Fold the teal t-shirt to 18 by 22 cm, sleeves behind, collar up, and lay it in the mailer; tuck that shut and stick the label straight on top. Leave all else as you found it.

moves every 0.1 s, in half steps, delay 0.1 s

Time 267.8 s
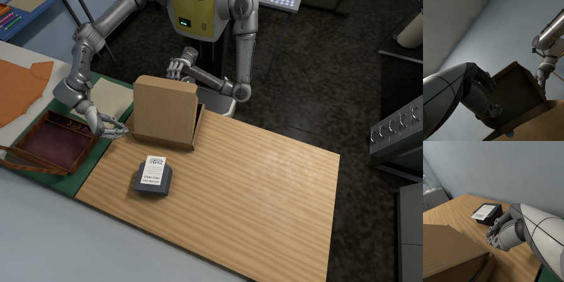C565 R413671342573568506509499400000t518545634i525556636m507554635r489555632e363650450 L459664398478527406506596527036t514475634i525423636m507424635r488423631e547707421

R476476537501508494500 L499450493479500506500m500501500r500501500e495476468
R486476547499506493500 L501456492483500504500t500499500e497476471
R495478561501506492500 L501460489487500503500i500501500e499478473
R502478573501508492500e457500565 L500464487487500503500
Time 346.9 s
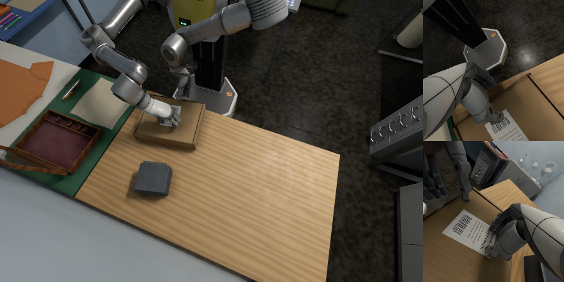C565 R456681357499600498598500483036t514524634i525576635m506577635r489577631e383639431 L472679390486581444480442421064t512489634i525409636m507409635r488408631e541576388

L543476506502504499500e547486511
R500502503 L542476505502506499500e547490511
R501496504 L541476503502504499500e547490514
R500490510t500506499i500497500m500499500 L544476503502504499500t500501500e547492514
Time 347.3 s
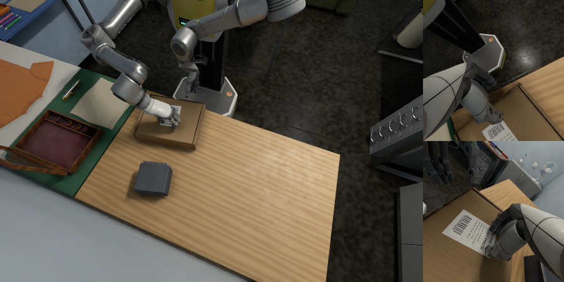C565 R456681357499600498598500483036t514525634i525576635m506577635r489577631e383639432 L481673391484582445477443421065t512490634i525408636m507408635r488407631e552572391

R502488522t500500501i500501500m500500501 L544476503502504499500e548494515
R504490533i500501500 L544476503502504499500i500499500m500499500r500499500e547494516
R504498533m500501500 L544478503502504499500
R503504526t500499500 L545480502502504499500
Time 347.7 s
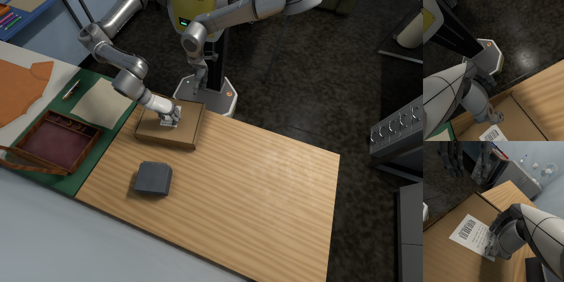C565 R456679362499600498598500483036t514525635i525577635m506577636r489577631e379639434 L492668392482583447474444421066t512490634i525408636m507408635r488407631e566570396

R501510514 L546480499502506499500
R501510504 L546480499t500501500e543494525
R501506502 L546482499500504497500e521456542
R500504503 L547484498502506496500e493416565
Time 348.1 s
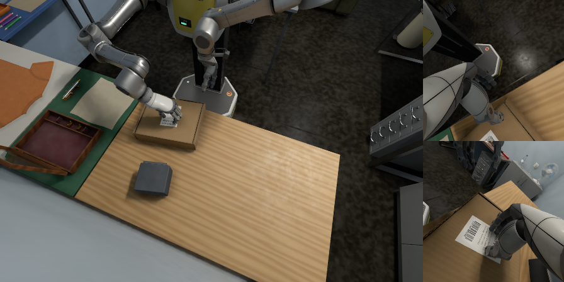C565 R457681364499600498598501482037t514524634i525577635m506577635r489577631e379640435 L501665391480584449471445422067t512491634i525407636m507407635r488407631e575570400

L546482496e482410571
L545482495502502499500i500499500m500499500r500499500e492432563
R501498504t500501499e498494501 L545486495502504499500e504460546
R500492510 L539490494e513482528
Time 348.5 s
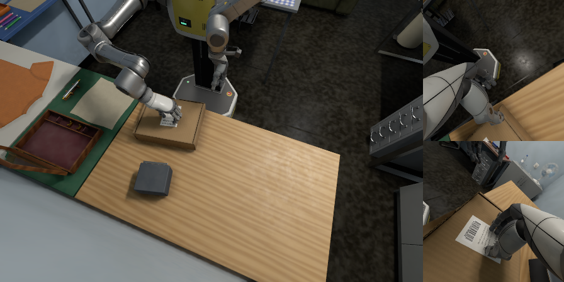C565 R457681364499600498598501483037t514524634i525577635m506577635r489577631e379641434 L511661390479584451468446422068t512491634i525407636m507407635r488406631e575554415

R502488522t500501500 L532492495500502497500e514496514
R505490532 L526492497500502497500e518502509
R502496532t500500501 L517494499e514502504
R502502524 L513496500e507502502
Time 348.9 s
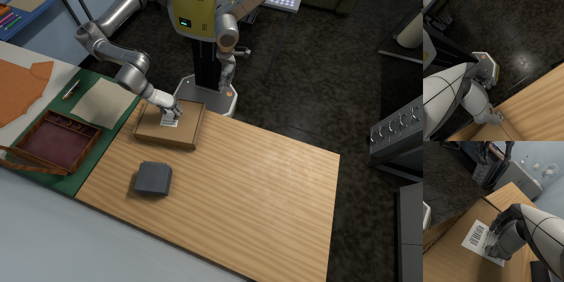C565 R457679369499600498598501482036t514525634i525577635m506577635r489577631e375639437 L518660389478585452466447422068t512491634i525407636m507407635r488406631e581552420

R501508514
R499510506
R498508501
hold
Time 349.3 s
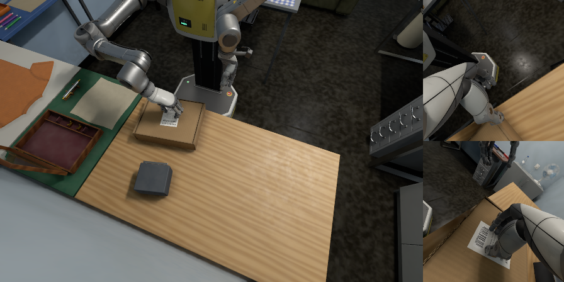C565 R458681371499600498598501482036t514525635i525577635m506577635r489577631e375640437 L519660389479585452466447422068t512491634i525407636m507407635r488406631e582552421

hold
Rt500499499 L498498501500502500500
R499498506
R500490510
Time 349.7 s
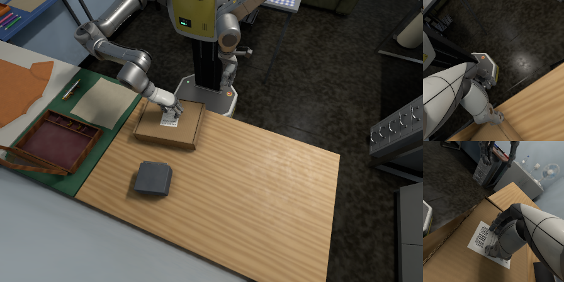C565 R458681371499600499598501482036t514525634i525577635m506577635r489577631e375640437 L519660389478585452465447423068t512491634i525407636m507407635r488406631e582552421

R502488522 L500498503
R504490533
R504498533
R502502524
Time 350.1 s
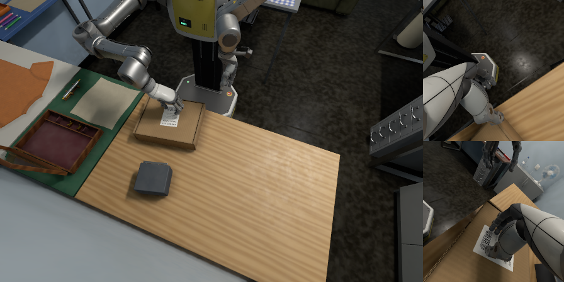C565 R458680376499600498598501482036t514524634i525577635m506577635r489577631e373640439 L519660389478585452465447423068t512491634i525407636m507407635r488406631e582552421

R500508513
R499510506
R500508503
hold
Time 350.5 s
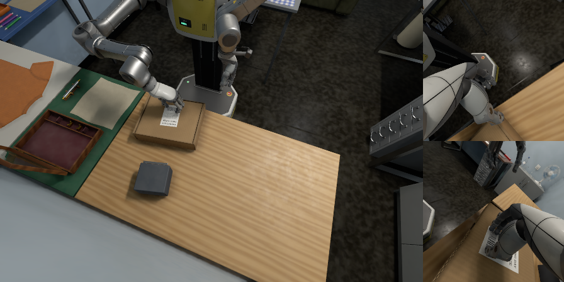C565 R459681378499600498598500482036t514524634i525577635m506577635r489577631e371641440 L519660389478585452465447423068t512491634i525407636m507407635r488406631e582552421

hold
hold
Rt500500501
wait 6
L500496503
hold
hold
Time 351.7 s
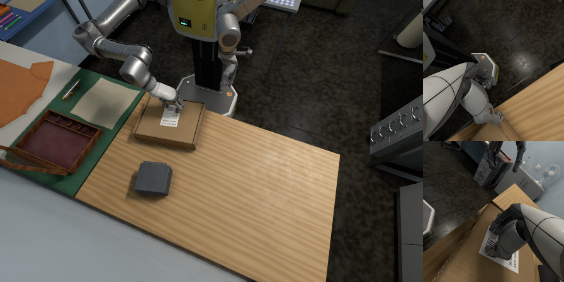C565 R459681378499600498598501482036t514525634i525577635m506577635r489577631e371641440 L519660389478585452465447423068t512491634i525407636m507407635r488406631e582552421

hold
R497496503
R494490502m500499501
R483486504500500500500
R474488506500500503500m500499500
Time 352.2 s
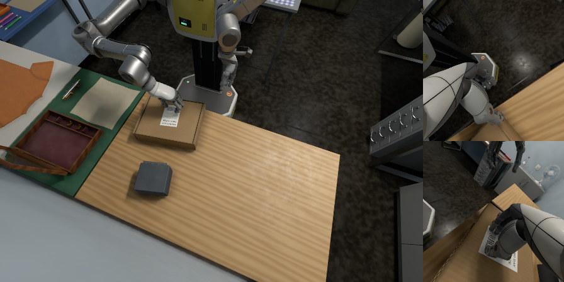C565 R458680378499600499598501483036t514524634i525577635m506577636r489577631e371641440 L519660389478585452465447423068t512491634i525407636m507407635r488406631e582552421

R473496504m500500499
R477504503500500503500
R487510503
R497510503501500502500
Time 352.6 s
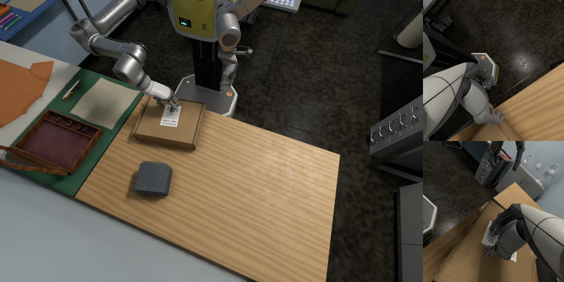C565 R452681378497600498598502483036t514524634i525577635m506576635r489577631e368640442 L519660389478585452465447423068t512491634i525407636m507407635r488406631e582552421

R498508501
R498504501
hold
L498500501
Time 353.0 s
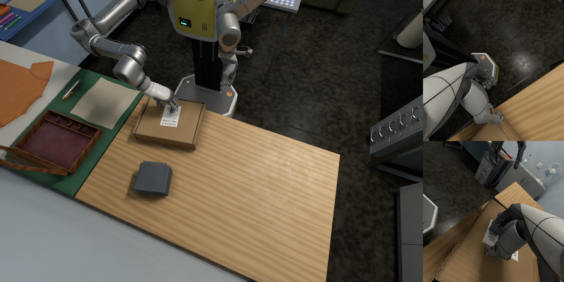C565 R452681378497600499598503483036t514524634i525577635m506576635r489577631e368641442 L519660389478585452465447423068t512491634i525407636m507407635r488406631e582552421

R499496498m500501501
R498490494i500500501
R497486477
R494488461
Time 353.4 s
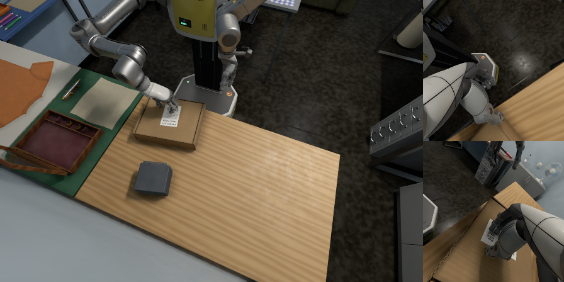C565 R452680377497600499598503483037t514524634i525577636m506577636r489577631e369640442 L519660389478585452465447423068t512491634i525407636m507407635r488406631e582552421

R496496463
R496502473i500500499m500499499
R496508485
R497510497
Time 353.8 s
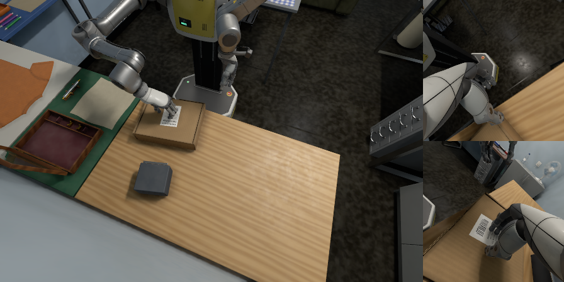C565 R451680369497600499598503483036t514524634i525576635m506577635r489577631e373639438 L519660389478585452465447423068t512491634i525407636m507407635r488406631e582552421

R500508503
hold
Ri500500501m500501501
hold
R498496501i500501501
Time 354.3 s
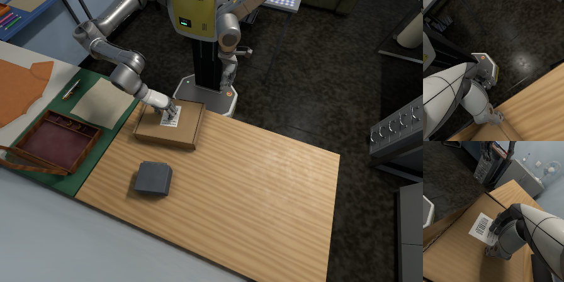C565 R451681369497600499598503482035t514524634i525576635m506576635r489577631e373640438 L519660389478585452465447423068t512491634i525407636m507407635r488406631e582552421

R498490494
R496488475
R493490459
R494496461
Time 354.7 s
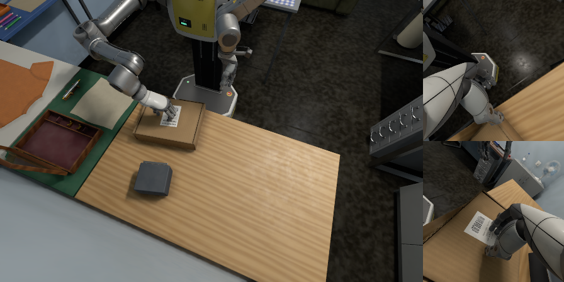C565 R450680365497600499598503483036t514524634i525577636m506577636r489577631e375639437 L519660389478585452465447423068t512491634i525407636m507407635r488406631e582552421

R495500471
R496506485
R499508498e505498496
R500506503
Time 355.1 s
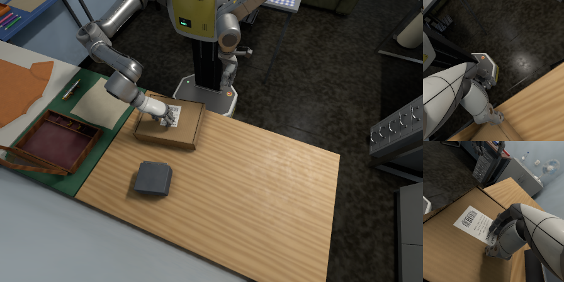C565 R449681359497600499598503482036t514524634i525577636m506577636r489577631e379638434 L519660389478585452465447423068t512491634i525407636m507407635r488406631e582552421

R498504504
hold
Ri500500499
Rm500500499
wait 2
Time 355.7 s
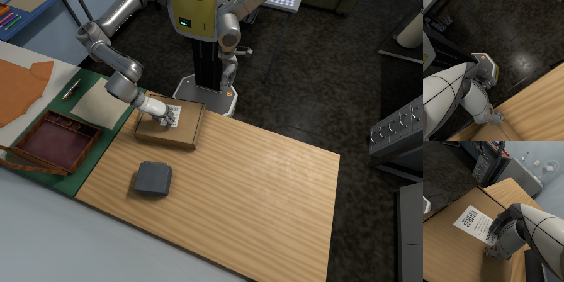C565 R449681359497600499598503482036t514524634i525577635m506577635r489577631e379638434 L519660389478585452465447423068t512491634i525407636m507407635r488406631e582552421

hold
R500496503m500500501
R500490503t500499500i501501501m500501501r500501500
R500480503
R498472504m500501500r500502500
R493470508499506498500t500499500i499501500m500502500r500502500
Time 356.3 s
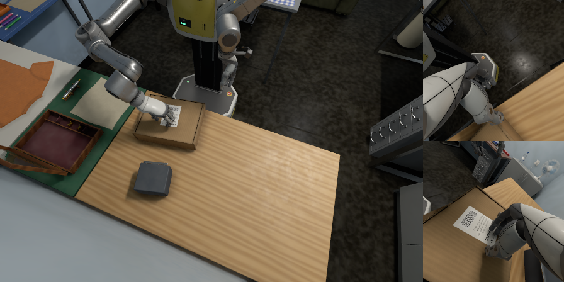C565 R449679359497600499598503482038t514524634i525578636m506577636r489578631e379637434 L519660389478585452465447423068t512491634i525407636m507407635r488406631e582552421

R487468513499512496500i499500500m500501500r500501500
R476468522499514496500t500497500i500503500m500503500r500502500
R465468530498514494500t500499500i500501500m500501500r500501500
R458470537498516494500t499496500i500504500m500503500r500503500
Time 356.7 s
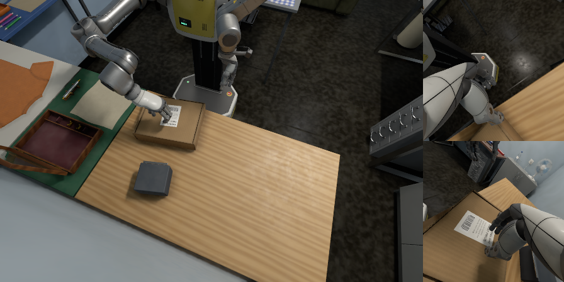C565 R447673361499600499597501476040t514523634i525579636m506579636r489580631e374635437 L519660389478585452465447423068t512491634i525407636m507407635r488406631e582552421

R454472542499516496500t500499500i500500499m500500499r500501500
R457476542499514496500t499496500i500503500m500503500r500504500
R459478541499514496500t500499500i500501500m500501500r500501500
R459478538499514496500t499497499i500504500m500504500r500504500
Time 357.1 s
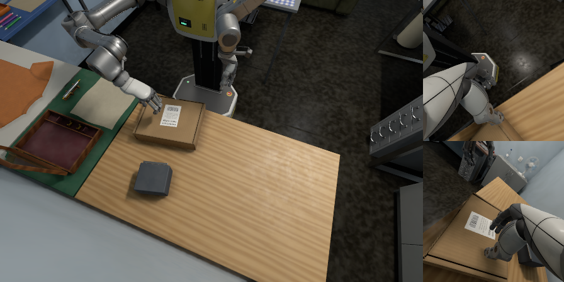C565 R438667369502600497593497465045t513520634i525581635m506581635r489582631e362634447 L519660389478585452465447423068t512491634i525407636m507407635r488406631e582552421

R462478539499512496500t500499500i500501500m500501500r500501500
R464480539499512496500t499497500i500503500m500503500r500503500e465490543
R464480539499512496500t500499500i500501500m500501500r500501500e467486545
R464480539500512497500t500497500i500503500m500503500r500503500
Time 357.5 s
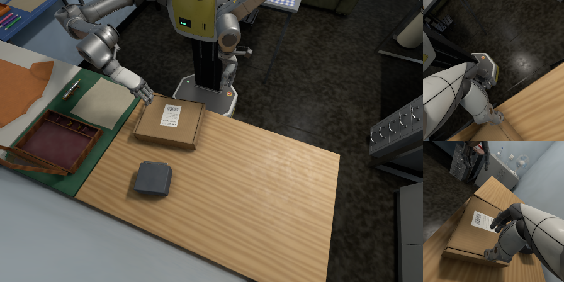C565 R430662377505600495589493455051t513517634i525584635m506584635r488585631e353632458 L519660389478585452465447423068t512491634i525407636m507407635r488406631e582552421

R463482540500512497500t500499500i500501500m500501500r500501500
R463482540499512496500t500497500i500503500m500503500r500503500
R463484540499512496500t500499500i500501500m500501500r500501500
R464486542499512496500t500497500i500503500m500503500r500503500
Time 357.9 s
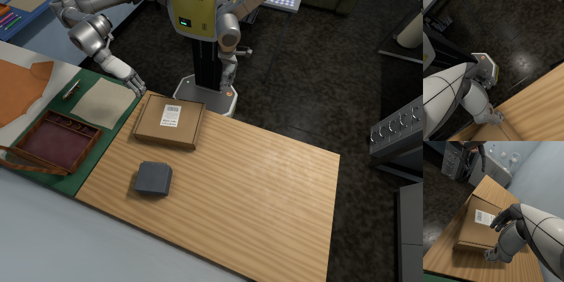C565 R422659385507600493585490447056t513515634i525587635m506587635r488588631e346630469 L519660389478585452465447423068t512491634i525407636m507407635r488406631e582552421

R464486542500510497500t500499500i500501500m500501500r500501500
R467488539500510497500t500497500i500503500m500503500r500503500
R470492537500510497500t500499500i500501500m500501500r500501500
R475492530500508497500t500498500i500502500m500502500r500502500
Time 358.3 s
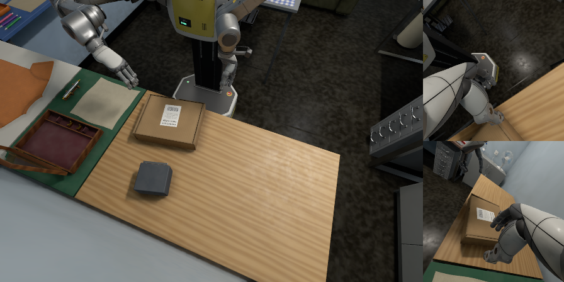C565 R414656394509599492579488440060t512513634i525589635m507589635r488590631e340628482 L519660389478585452465447423068t512491634i525407636m507407635r488406631e582552421

R480494523499506498500
R487496518499504498500t500498500
R492498512i500501500m500501500
R498498507
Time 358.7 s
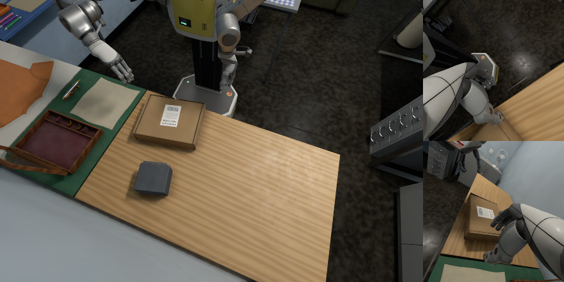C565 R409655399510599490576486437064t512511634i525591635m507591635r488592631e337626490 L519660389478585452465447423068t512491634i525407636m507407635r488406631e582552421

R500498503
R501498502500502500500
hold
hold
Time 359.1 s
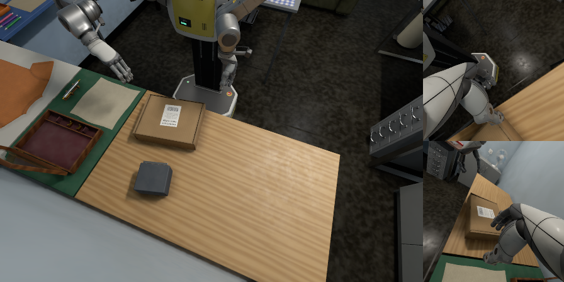C565 R409655400511599491575486436065t512510634i525592635m507592635r488592631e337626491 L519660389479585452465447423068t512491634i525407636m507407635r488406631e582552421

hold
hold
hold
hold
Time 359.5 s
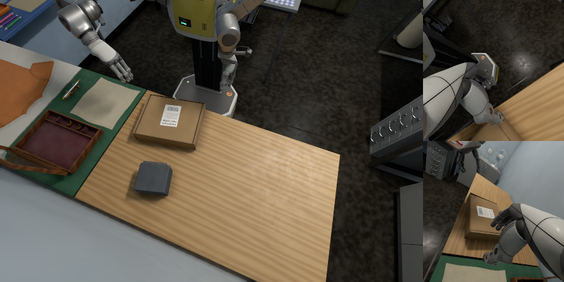C565 R409655400511599491575486436065t512510634i525592635m507592635r488592631e337626491 L519660389479585452465447423068t512491634i525407636m507407635r488406631e582552421

hold
hold
hold
hold
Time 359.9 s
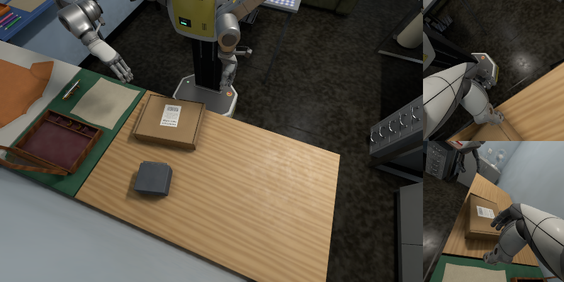C565 R409655400511599491575486436065t512510634i525592635m507592635r488592631e337626491 L519660389479585452465447423068t512491634i525407636m507407635r488406631e582552421

done
